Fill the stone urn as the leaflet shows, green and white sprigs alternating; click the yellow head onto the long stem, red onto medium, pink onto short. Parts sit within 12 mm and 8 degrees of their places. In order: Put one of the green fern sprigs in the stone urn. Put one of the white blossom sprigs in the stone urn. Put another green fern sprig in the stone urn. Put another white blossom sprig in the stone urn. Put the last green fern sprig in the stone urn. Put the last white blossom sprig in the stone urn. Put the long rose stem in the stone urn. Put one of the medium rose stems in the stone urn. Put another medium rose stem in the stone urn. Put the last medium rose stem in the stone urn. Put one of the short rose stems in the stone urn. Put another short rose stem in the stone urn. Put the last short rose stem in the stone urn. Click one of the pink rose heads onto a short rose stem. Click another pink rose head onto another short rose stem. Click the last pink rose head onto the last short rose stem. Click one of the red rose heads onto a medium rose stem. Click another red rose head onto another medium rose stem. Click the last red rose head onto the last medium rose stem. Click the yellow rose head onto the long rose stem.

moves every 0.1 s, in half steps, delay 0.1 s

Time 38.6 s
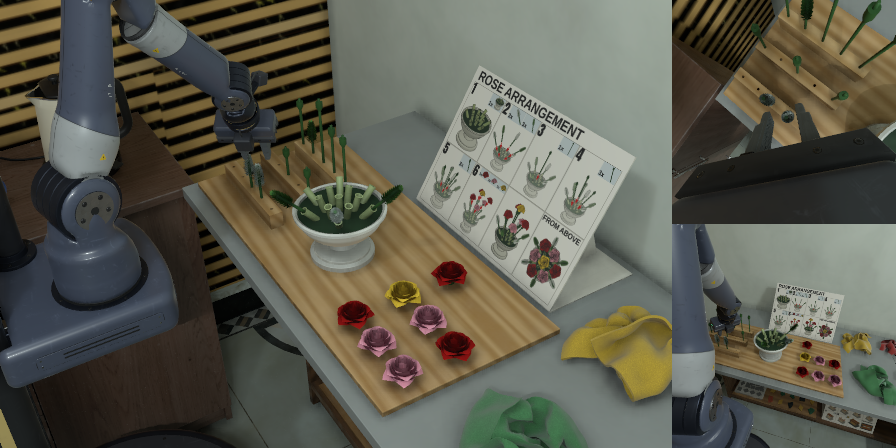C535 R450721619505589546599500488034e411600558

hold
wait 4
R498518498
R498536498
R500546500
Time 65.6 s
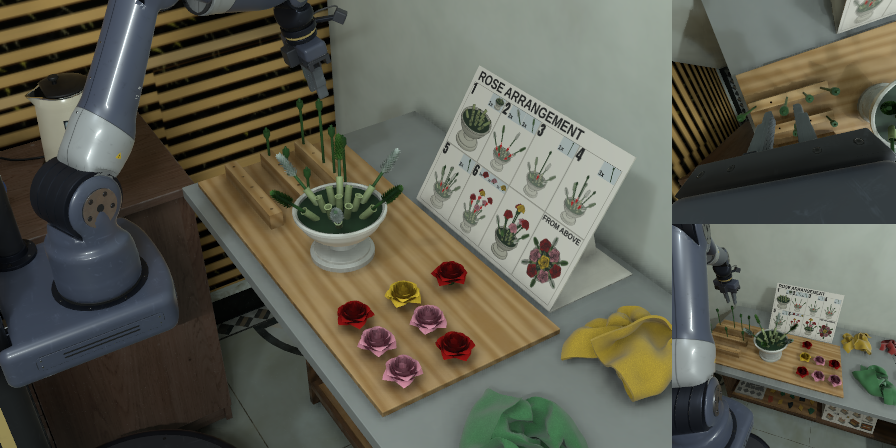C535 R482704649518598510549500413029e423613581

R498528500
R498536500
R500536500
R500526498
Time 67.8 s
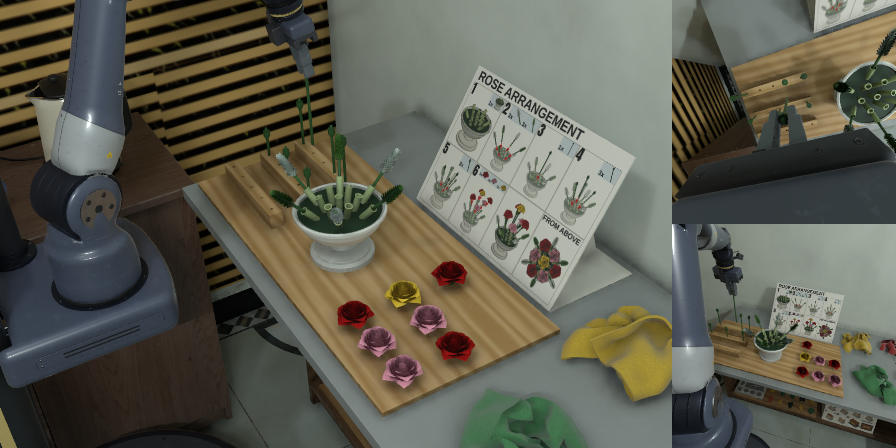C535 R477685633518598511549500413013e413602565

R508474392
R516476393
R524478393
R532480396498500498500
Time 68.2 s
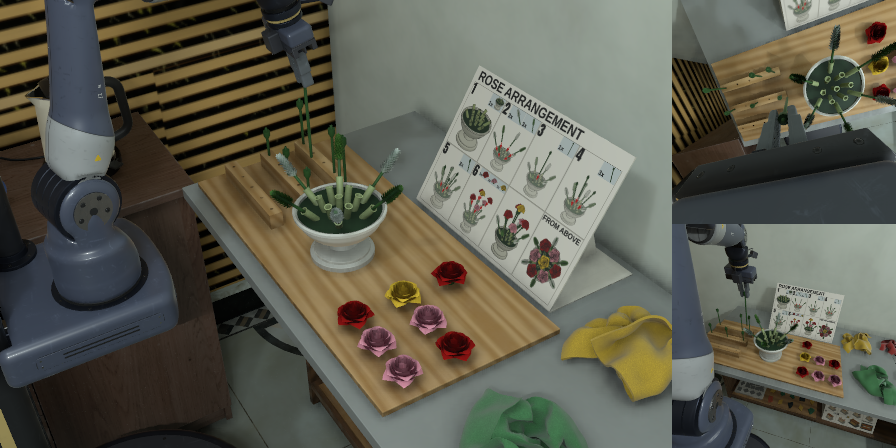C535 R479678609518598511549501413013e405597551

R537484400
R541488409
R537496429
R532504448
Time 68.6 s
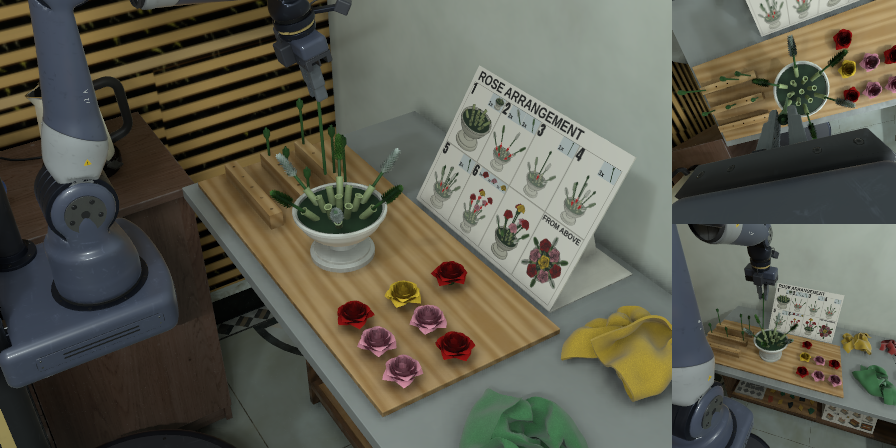C535 R487675588519598511549500413013e402596545

R520514471
R507518488
R500516496
R500512498
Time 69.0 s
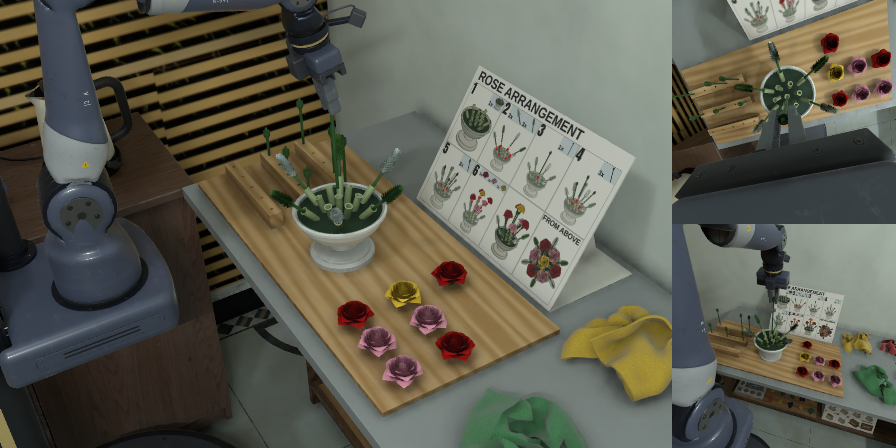C535 R491677581519598510549500413013e404596544

hold
hold
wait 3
R500500500
hold
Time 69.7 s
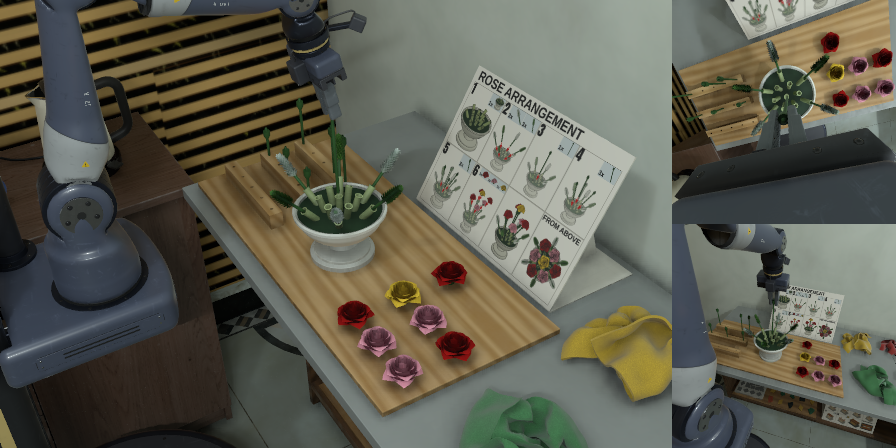C535 R491679581519598510549499413013e405596544

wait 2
R500504502
R502510502500500502500
R502518502
R500524500
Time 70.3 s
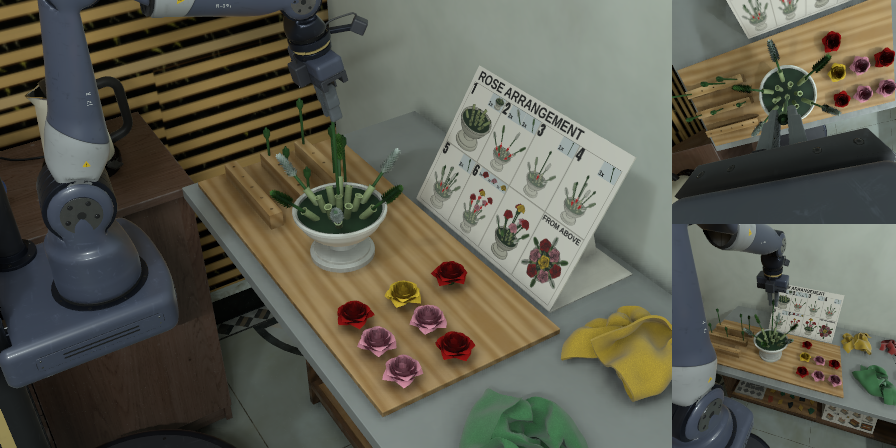C535 R492681581518598510549500413013e406597545

R498530500
R498530498
R500524498
R500516498
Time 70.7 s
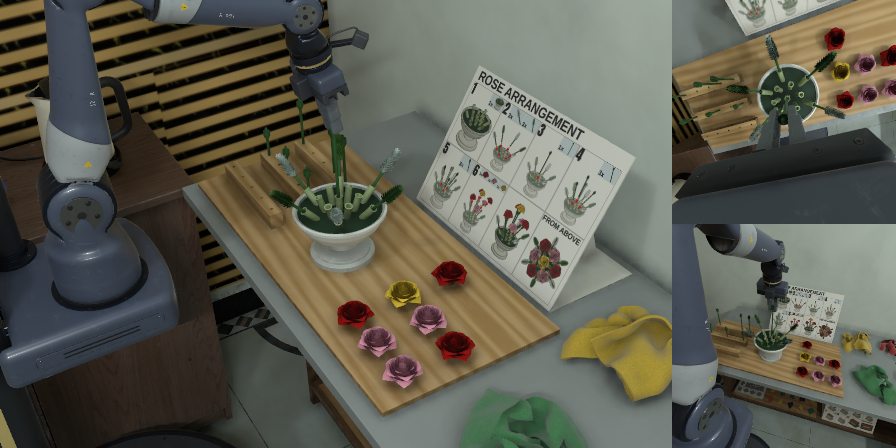C535 R491687581518598510549500413013e408597546

hold
hold
hold
R500498500500500500510
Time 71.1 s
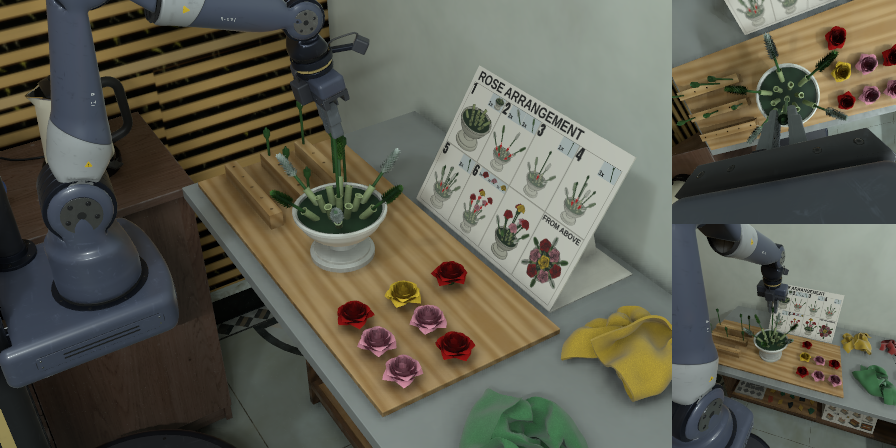C535 R491688581518598510549500413013e409597546

R500496500500500500507
hold
hold
R498500498
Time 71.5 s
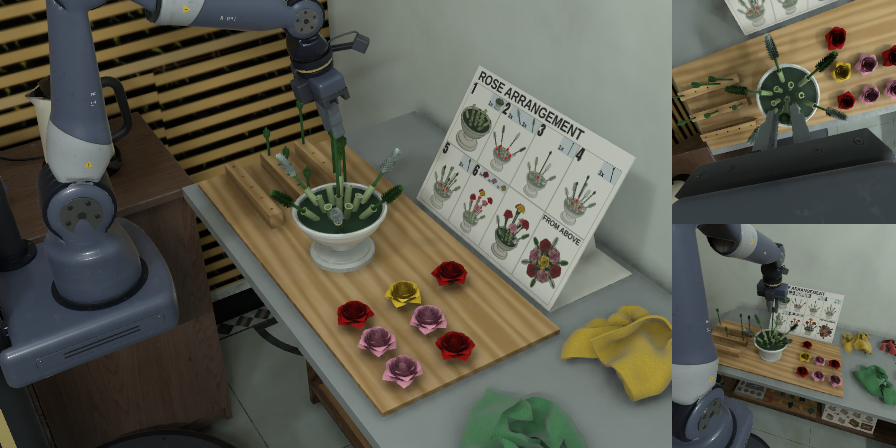C535 R492688581518598510549500413020e409597546

hold
hold
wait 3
R500472498500500500509
R500444502
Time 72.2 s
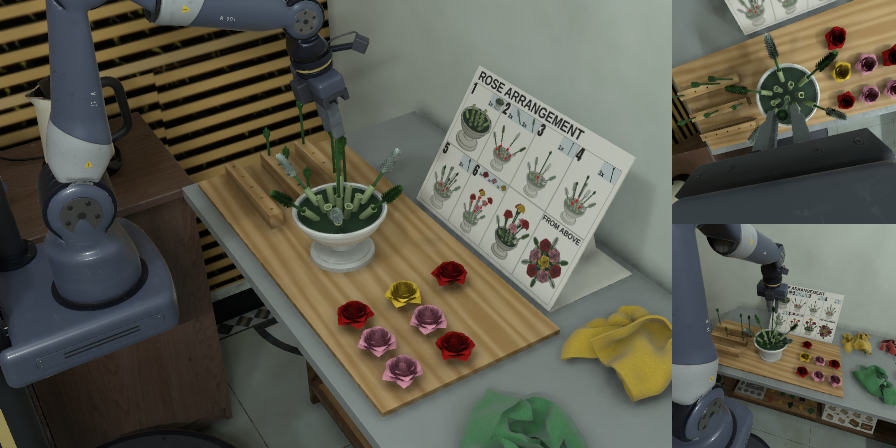C535 R491688581518598510549500413020e408597546

R499432516
R501440534
R506468559
R506502583
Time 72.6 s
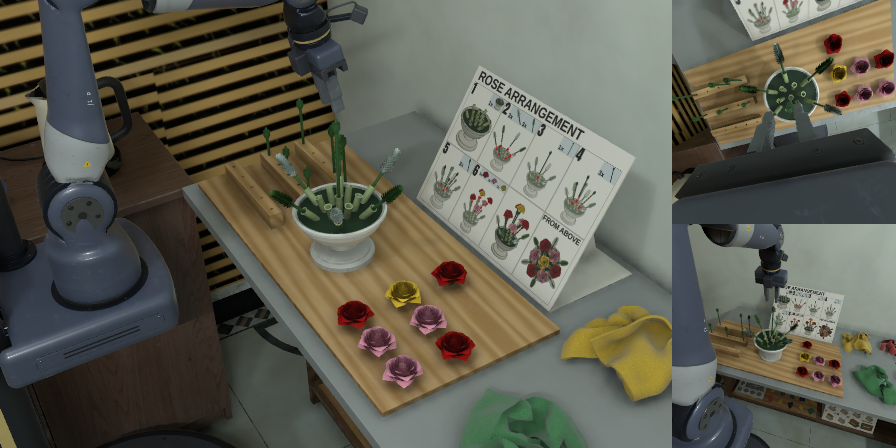C535 R492677584518598510549500413029e406597546

R505532591
R503548588
R502558582
R502562578
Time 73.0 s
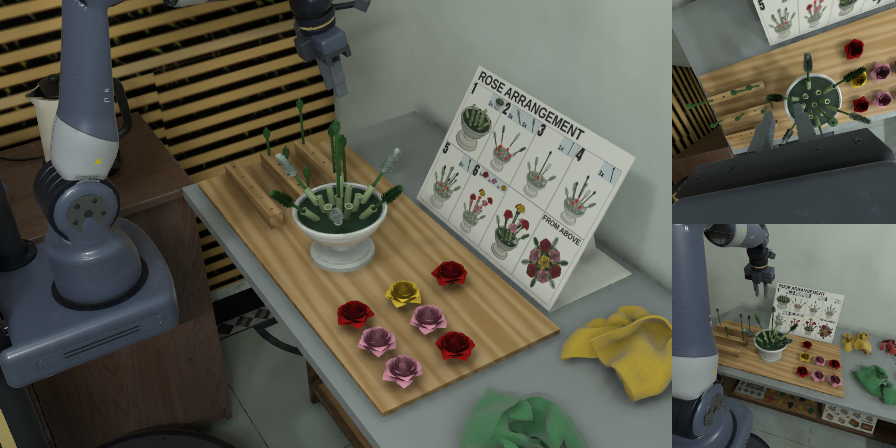C535 R493680604518598509549499413029e414600554

R501568574
R501570570
R500574560
R501572546
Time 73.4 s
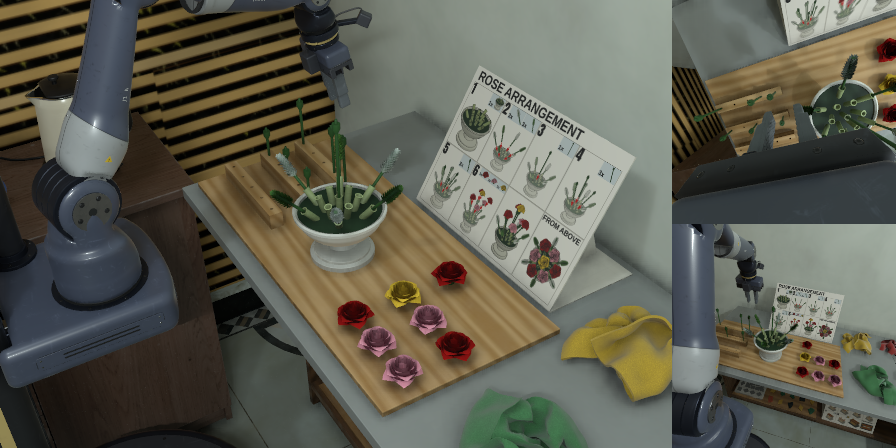C535 R493695621518598509549499413029e422606565

R500562530
R499546514
R498532504
R498522500
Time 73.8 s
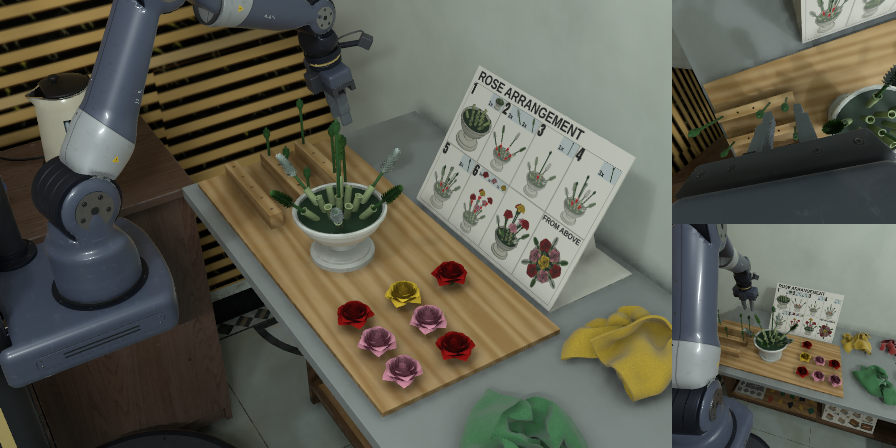C535 R493709629518598509549499413029e427611573

R498514498
R500510496
hold
R498500498
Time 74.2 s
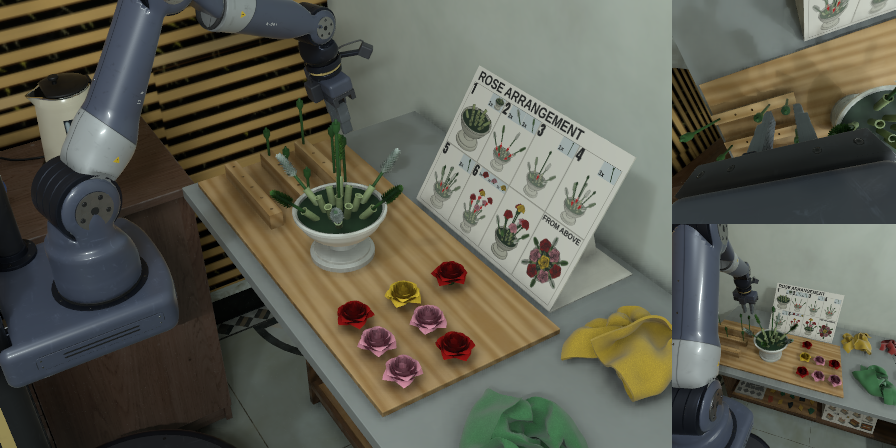C535 R493713629518598510549500413029e429612574

hold
hold
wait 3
R500498496
hold
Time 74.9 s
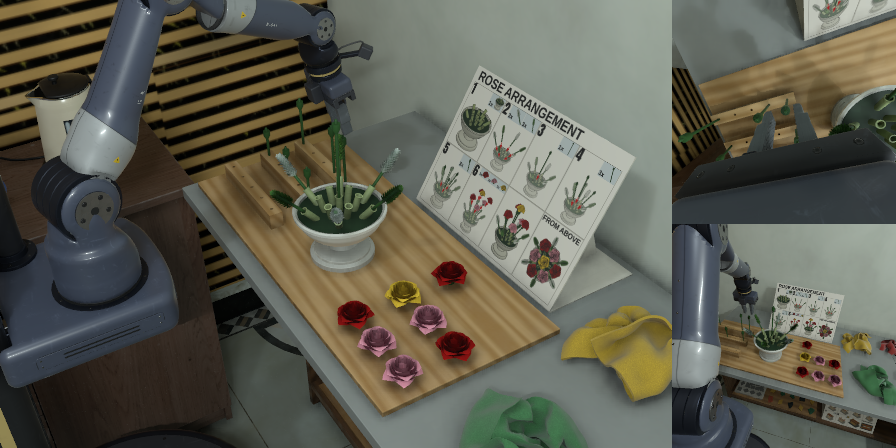C535 R493714629518598510549500413029e429612574

hold
R498498498
hold
R498500498
R500514498
R500528498
R500536498
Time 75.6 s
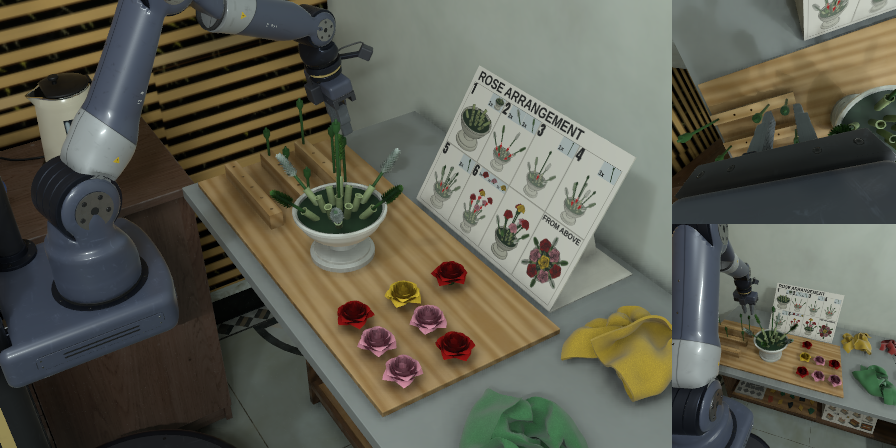C535 R493715629518598510549500413029e429613574

R498536498
R498528498
R498516498502500500471
R500508498
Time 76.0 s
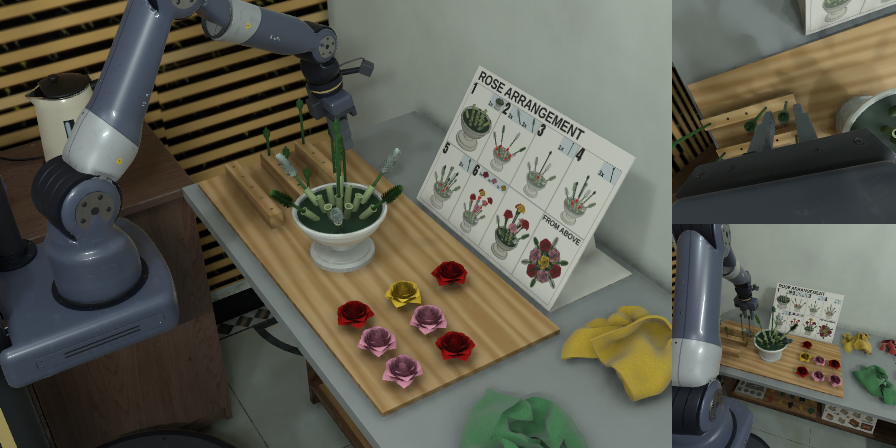C535 R493722629518598510549500413029e431615576

hold
hold
R498498498
hold
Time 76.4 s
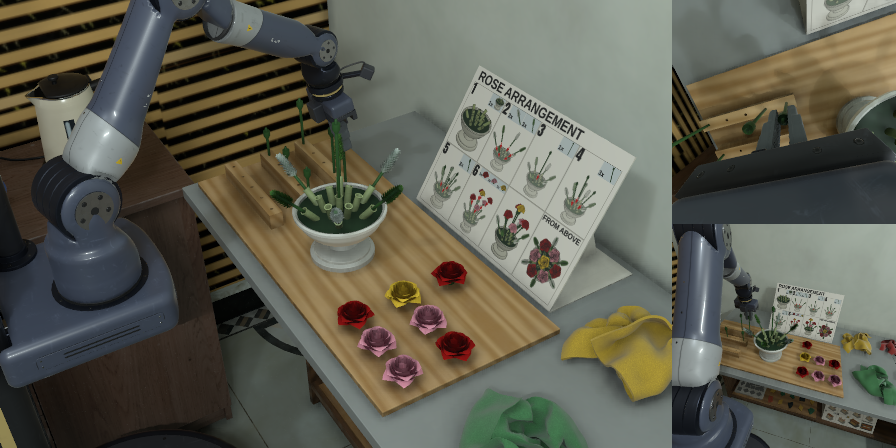C535 R493724629518598510549500413013e432616577

hold
hold
R498470498
R500440498
R500422496
